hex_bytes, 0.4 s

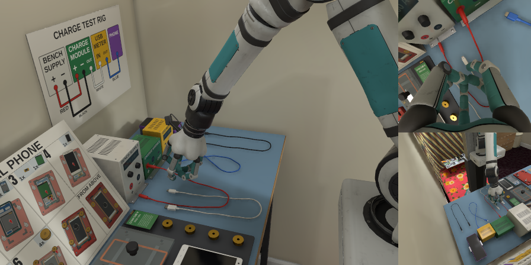R -84 574 776, -34 94 8, 91 35 -20, 2, tips 0 2 128, 18 -5 147, 8 9 132, -8 9 131, -18 -6 147. Base. Camera 647, -2 50 87, 100 4 0

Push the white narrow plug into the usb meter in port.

800800800800800800C3E80060C87FCCA66A7178818AF8497978A784C33767B71B800800800
